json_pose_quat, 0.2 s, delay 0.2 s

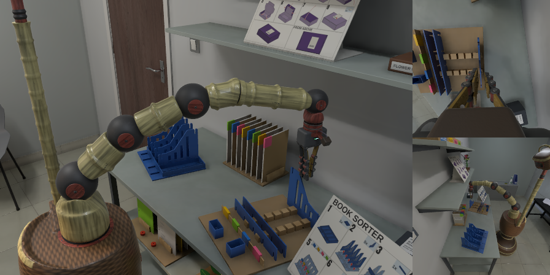R 806 -199 212, 1 0 -100, 100 -7 2, 15. Base. Camera -27 -1064 917, 40 81 -44, 90 -44 -1
{"arm": {"position": [0.806, -0.199, 0.212], "rotation": [0.007, 0.732, 0.681, 0.004], "gripper": 0.015}, "base": [0.000, 0.000, 0.000]}

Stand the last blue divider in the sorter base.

{"arm": {"position": [0.804, -0.199, 0.154], "rotation": [0.000, 0.732, 0.681, 0.001]}}
